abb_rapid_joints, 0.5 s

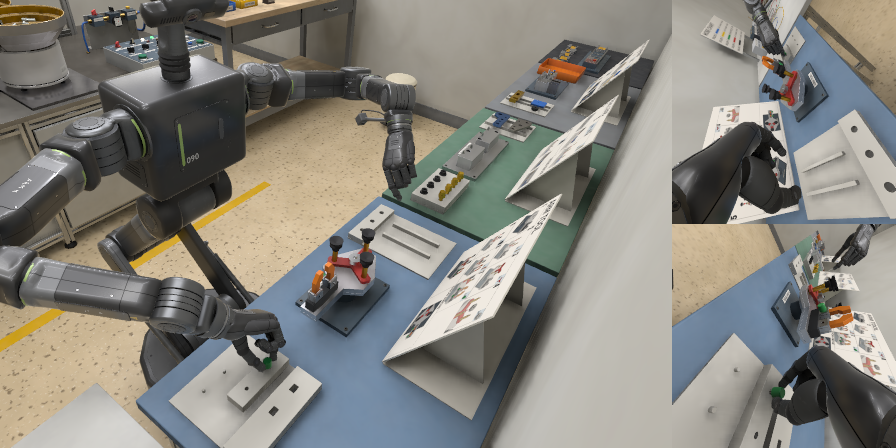R joints 95 66 -104 103 108 -36 -69, 509 -257 898, 45 -4 -89, 9 100 0, 5, tips 15 33 125, 15 62 126, 7 44 74, -10 41 66, -22 39 60. L joints 74 68 -59 111 92 -62 -43, 490 262 1005, 41 11 -91, -26 97 0, 29, tips 15 -16 125, 15 -77 125, 7 -43 74, -10 -40 66, -22 -39 59. Torso joints 267. Base. Camera 847 -593 1613, -42 66 -63, 81 58 7
T_ROB_R: MoveAbsJ [95.0,66.5,-103.8,103.1,108.2,-36.2,-69.1], vmax, fine, tool0;
T_ROB_R: g_MoveTo 4.6;
T_ROB_R: Set_thumb [15.0,33.4,124.9];
T_ROB_R: Set_index [15.4,62.3,125.7];
T_ROB_R: Set_middle [6.6,43.7,73.9];
T_ROB_R: Set_ring [-10.1,40.6,66.5];
T_ROB_R: Set_little [-21.6,38.7,59.6];
T_ROB_L: MoveAbsJ [74.4,68.2,-58.5,111.1,92.3,-61.7,-43.4], vmax, fine, tool0;
T_ROB_L: g_MoveTo 29.3;
T_ROB_L: Set_thumb [15.1,-16.1,124.6];
T_ROB_L: Set_index [15.1,-77.5,125.3];
T_ROB_L: Set_middle [6.5,-43.5,74.3];
T_ROB_L: Set_ring [-10.1,-40.2,66.2];
T_ROB_L: Set_little [-21.7,-39.1,59.1];
Set_torso [267.0];
Set_base [0.0,0.0,0.0];

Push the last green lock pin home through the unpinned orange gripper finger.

T_ROB_R: g_MoveTo 0.0;
T_ROB_R: Set_thumb [16.7,46.4,121.3];
T_ROB_R: Set_index [17.5,49.8,121.9];
T_ROB_R: Set_middle [6.6,43.7,71.5];
T_ROB_R: Set_ring [-10.1,40.6,63.5];
T_ROB_R: Set_little [-20.6,39.7,57.6];
T_ROB_L: g_MoveTo 29.6;
T_ROB_L: Set_thumb [15.3,-16.0,124.6];
T_ROB_L: Set_index [15.2,-77.6,124.6];
T_ROB_L: Set_middle [6.5,-44.1,74.5];
T_ROB_L: Set_ring [-10.3,-39.6,65.8];
T_ROB_L: Set_little [-21.4,-39.3,58.6];
